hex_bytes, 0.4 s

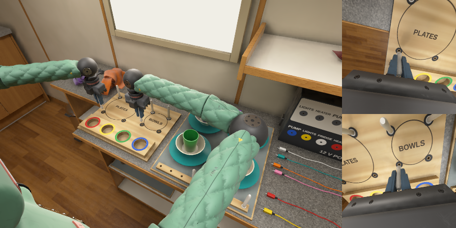R -173 678 710, 0 100 0, 87 0 -49, 11. L -402 675 814, 0 100 0, 87 0 -49, 11. Base. Camera 765, -2 69 72, 100 3 0

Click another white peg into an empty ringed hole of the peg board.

7FF7EF863800800800FFF7FF7FE867800800800FFF800800803
